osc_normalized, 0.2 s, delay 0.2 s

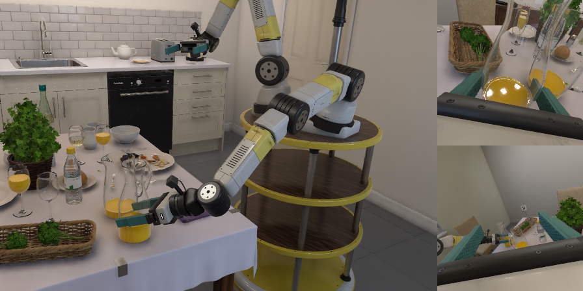R 381 -389 467, 94 32 -7, 31 -94 -11, 110. L 880 -67 71, 43 -83 -35, -89 -46 0, 89. Camera 1508 781 656, -72 -61 -33, -66 75 6

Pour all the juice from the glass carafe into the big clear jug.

[-0.003, -0.001, 0.001, 0.000, 0.000, 0.000, -1.00, 0.053, -0.010, 0.185, 0.100, -0.134, 0.017, -0.42]
